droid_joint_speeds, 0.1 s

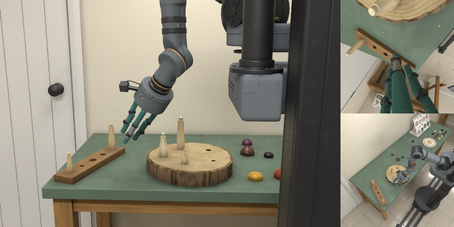R joints -89 53 58 126 -5 -48 102, 385 471 959, 33 50 -80, -46 -65 -60, 34. Torso joints 932. Base. Camera -705 279 1274, 97 6 -22, 6 -100 0

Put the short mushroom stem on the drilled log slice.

[-0.09, -0.33, 0.26, -0.55, 0.12, 0.09, 0.05, 0.73, 0.000, 0.000, 0.000, 0.00]
